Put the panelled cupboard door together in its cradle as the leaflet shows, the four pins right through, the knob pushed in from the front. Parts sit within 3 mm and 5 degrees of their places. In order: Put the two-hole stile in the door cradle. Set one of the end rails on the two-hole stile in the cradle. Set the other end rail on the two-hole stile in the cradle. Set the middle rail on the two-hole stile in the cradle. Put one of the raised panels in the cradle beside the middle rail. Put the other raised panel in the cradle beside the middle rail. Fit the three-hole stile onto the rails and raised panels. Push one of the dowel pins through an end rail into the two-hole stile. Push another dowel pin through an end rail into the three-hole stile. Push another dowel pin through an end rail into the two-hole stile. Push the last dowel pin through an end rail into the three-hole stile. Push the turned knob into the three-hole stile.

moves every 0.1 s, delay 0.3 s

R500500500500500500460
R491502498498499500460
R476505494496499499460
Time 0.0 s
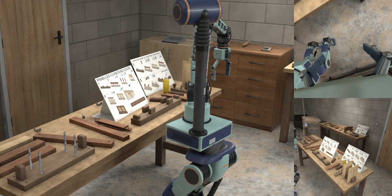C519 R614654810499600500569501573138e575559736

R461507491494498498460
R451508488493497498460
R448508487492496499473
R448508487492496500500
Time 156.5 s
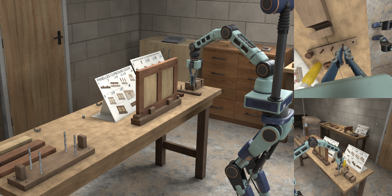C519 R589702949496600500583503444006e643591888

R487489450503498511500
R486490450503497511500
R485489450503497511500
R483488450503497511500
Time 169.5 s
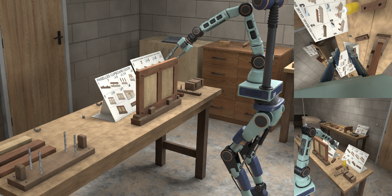C519 R548657928438578507571560464028e665560901

R528535528496506483500e479511513
R528533529496506482500
R528532529497505482500
R529532528497505483500
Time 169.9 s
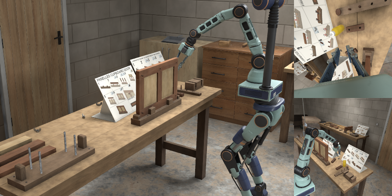C519 R560673941461592506581538455028e657565905

R529532527496505483500
R528531526496504484500
R524530522497503487500
R515527513498501492500
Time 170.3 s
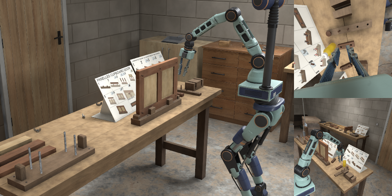C519 R573687954487599503584513447028e646572911

R506524504
R501514500500500499500
R500504499
hold
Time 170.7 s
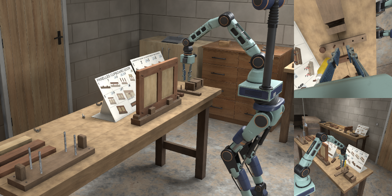C519 R579699960500600500583500445028e638580917

hold
R500507500
R501514500
R501517500
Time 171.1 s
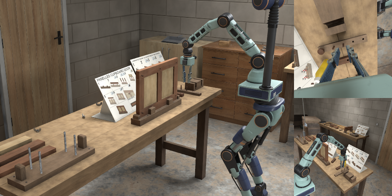C519 R579700960500600500583500445028e638580917

R501516500500500501500
R501515500
R501514500
R501509500
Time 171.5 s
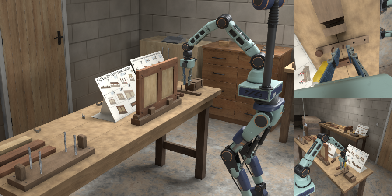C519 R580707960500600500583500445028e635582918

hold
hold
R500500500499500500472
hold
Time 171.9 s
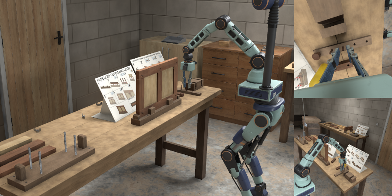C519 R580711960500600500583500445028e634584919

hold
hold
hold
hold
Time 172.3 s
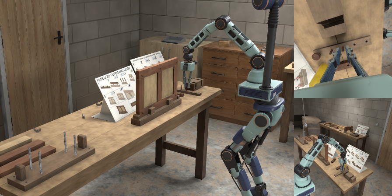C519 R580711960500600499583500445009e634584920

hold
hold
R500489500
R500478499501500501500
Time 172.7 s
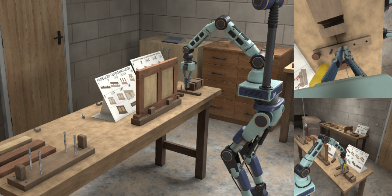C519 R580711960500600499583500445006e634584919

R502473493502500505500
R504475485503499509500
R504479477504499513500
R501485471505499516500
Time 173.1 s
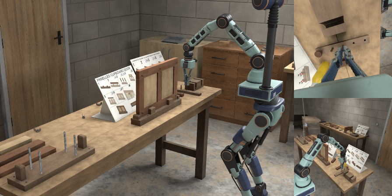C519 R581703958496600500583503445006e639579917

R497493468506498517500
R493499467507499517500
R489503467508500517500
R485504467510500517500
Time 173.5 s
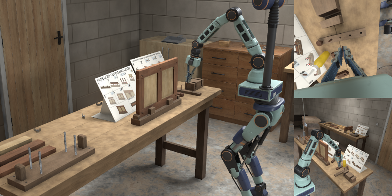C519 R581697947473596508581527448006e653567909

R483503466511501516500
R482502465511502516500
R483501465511503515500
R486500466512503514500
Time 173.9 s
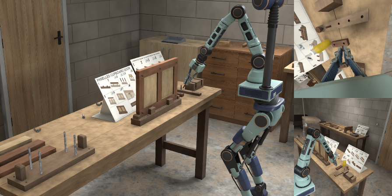C519 R576698932451584521571553453006e656565902

R490499466513503514500
R495499465513503514500
R500499465513503514500
R505500464514503514500
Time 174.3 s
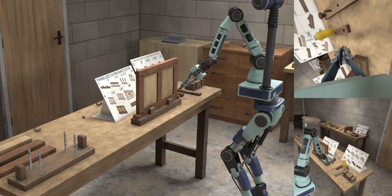C519 R570698917435567537555574462006e647569888

R510502464514503514500e476534448
R512504463513502514500e479541445
R510508462512501515500
R508512462511500516500
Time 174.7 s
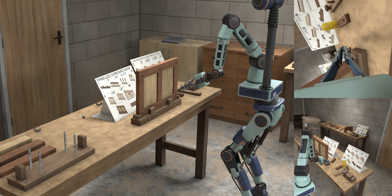C519 R573698901426543551536590476006e637581869

R505516462511500516500
R501518465509499515500
R494517473507498512500
R489514481504497509500
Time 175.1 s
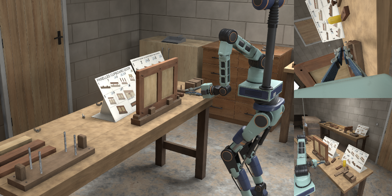C519 R577703885419515557514599493006e630604846

R492508490
R497502497500499501500
hold
hold
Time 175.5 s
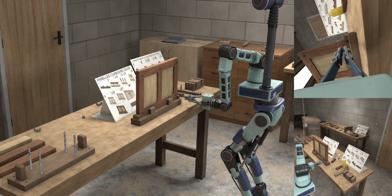C519 R574709876417500556500600500006e629621837

R493500503
R487500507501500499500
R484500508
R486500507
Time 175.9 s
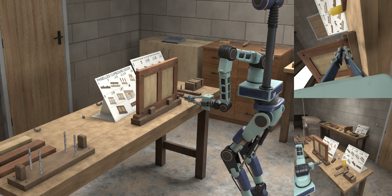C519 R573709876417500555500600500006e628621837

R492500504
hold
R500499500
hold
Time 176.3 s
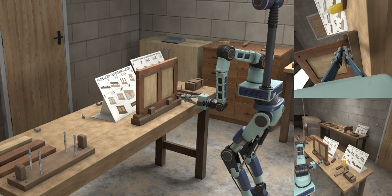C519 R568709879417500555500600501006e626621840

hold
R498500501
R496500502
R495500503
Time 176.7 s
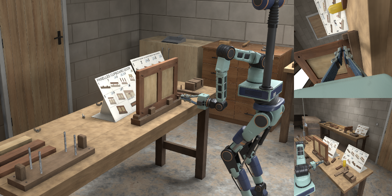C519 R568708879417500555501600501006e627620840

R496500504
R495500504
R493500505
R491500506
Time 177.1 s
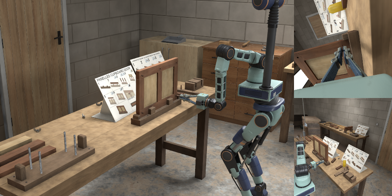C519 R566709880417500555501600501006e626620841

R491500506
R491500506
R491500507
R490500507
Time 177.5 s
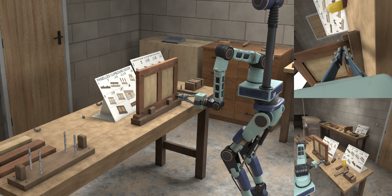C519 R562709883417500555501600501006e625621842

R491499506500499499500
R495499504
hold
hold
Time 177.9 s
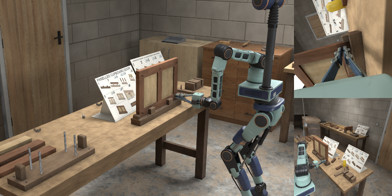C519 R558709886416501555501600501006e623620844

R499500501501500501513
hold
R499499501500500500500
hold
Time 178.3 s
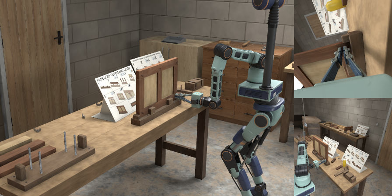C519 R558709886416500555501600501007e623621844

hold
hold
R505500498
R517499491499500499500
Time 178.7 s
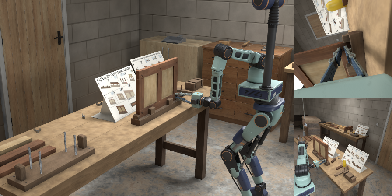C519 R558708886416500555501600501018e623620844

R526496492497501496509
R529490503494501492500
R524488517490500488500
R517488526488500486500
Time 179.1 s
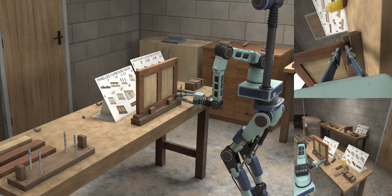C519 R565708883417504555504600499020e625617843

R509490532488501485500
R502493535488500485500e517449545
R498496537487499485500
R496498537487499486500
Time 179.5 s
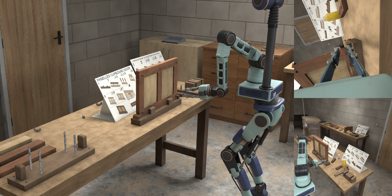C519 R572703893420529552523596483028e630594857

R495499539487499486500
R495501541487498486500
R496501541487497486500
R497500542487497486500
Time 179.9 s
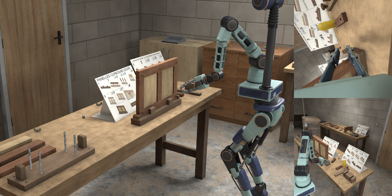C519 R570702909428555543544583466028e638577878

R500499541488497485500
R502498542488497484500
R504497540489497484500
R505495541491498483500
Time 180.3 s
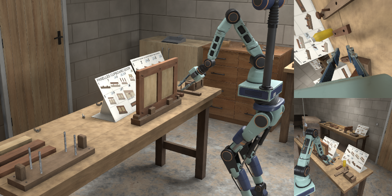C519 R568702928441576528561565454028e647569897

R506494538491499483500
R506492536492499483500
R505491536492500482500
R503491534493501482500
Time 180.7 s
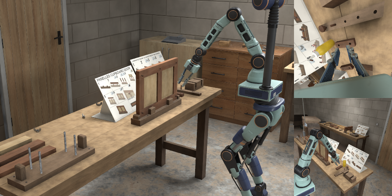C519 R570699945462591514576540449028e650570911

R501492532494501482500
R498494529494501483500e474529522
R498503522496501487500
R499516512498501493500
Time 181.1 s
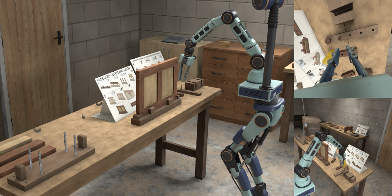C519 R571695960488599504583512446028e642578919

R499518503
R499509501
R500502500
hold
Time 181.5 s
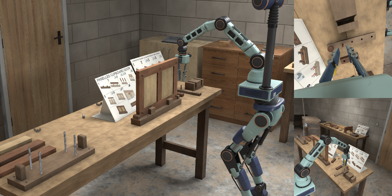C519 R570700967501600499583499445028e634587925

hold
hold
R500506500
R500513500
R500517500
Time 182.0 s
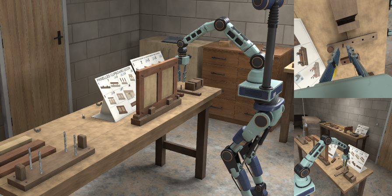C519 R570700967500600500583500445028e634587925

R499516500
R500516499
R500513500500499501500
R500508500
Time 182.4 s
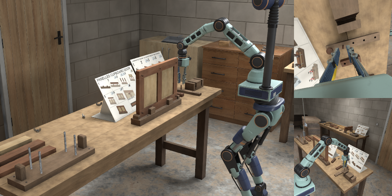C519 R570706967500600500583500445028e632590926

R500503500
hold
R500500500500500500472
hold
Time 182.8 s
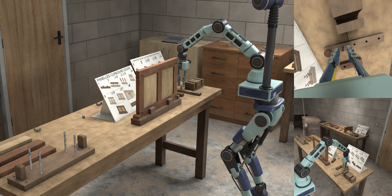C519 R570711967499600499584500445028e631591927

hold
hold
hold
hold
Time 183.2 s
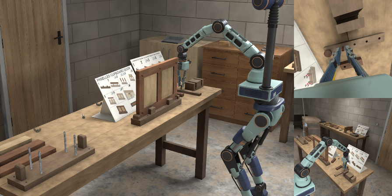C519 R570711967499600499584500445009e631591927

hold
hold
R500490500
R501480499
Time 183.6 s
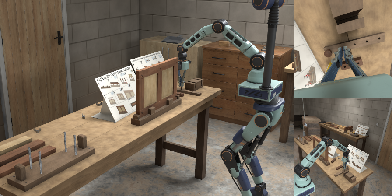C519 R570711967499600499584500445006e631591927

R503474493500500504500
R505474485501500508500
R506476476502500512500
R504480469503499515500
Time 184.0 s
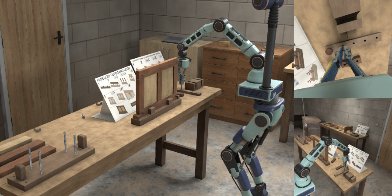C519 R570704965497600499584502445006e635587925

R502486467503499517500
R499490466504499517500
R496492465505500517500
R493491464506501517500
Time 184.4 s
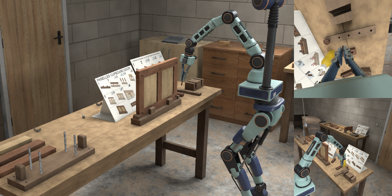C519 R572695953475597504581523446006e649571917

R491490463507501516500
R491489462508502515500
R491488460509503515500
R493486460510504514500e503495462
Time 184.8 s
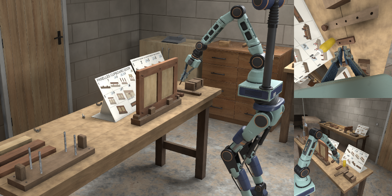C519 R570691938451586513572548449006e659564909

R496484460511505513500
R499484461511505512500
R503483460512505512500
R505481461513506511500
